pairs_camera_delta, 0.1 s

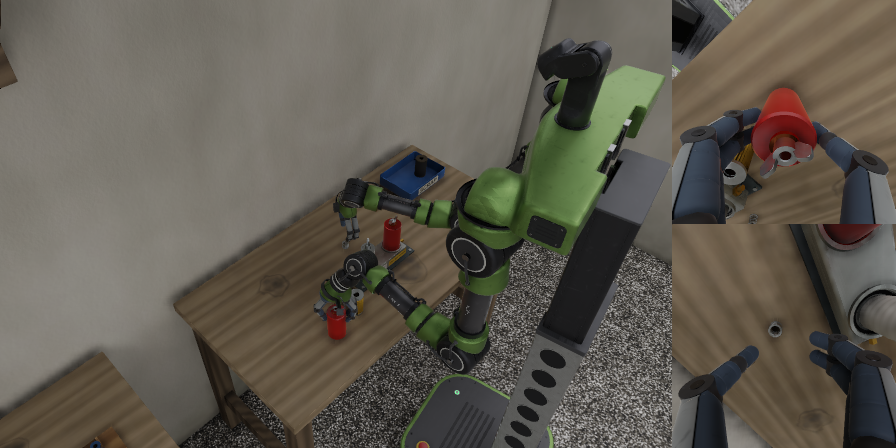R 38 20 1945, 2 71 70, 36 65 -67, 56, tips 0 -37 146, 12 36 146, -12 36 147. L 1 274 1703, 2 71 70, -100 6 -4, 50, tips 0 34 145, 12 -32 146, -12 -33 146. Base. Camera 2304, -2 -71 -70

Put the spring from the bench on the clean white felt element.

R: position x=-7 y=+22 z=+39 rotation rx=+0.2 ry=-0.9 rz=-0.1 grip=+1 thumb thumb_x=+0 thumb_y=+0 thumb_z=+0 index index_x=+0 index_y=+0 index_z=+0 middle middle_x=+0 middle_y=+1 middle_z=+0 | L: position x=+0 y=+0 z=+0 grip=-15 thumb thumb_x=+0 thumb_y=-21 thumb_z=-5 index index_x=+0 index_y=+17 index_z=-4 middle middle_x=+0 middle_y=+18 middle_z=-5 | base forward=+0 left=+0 turn_left=+0.0
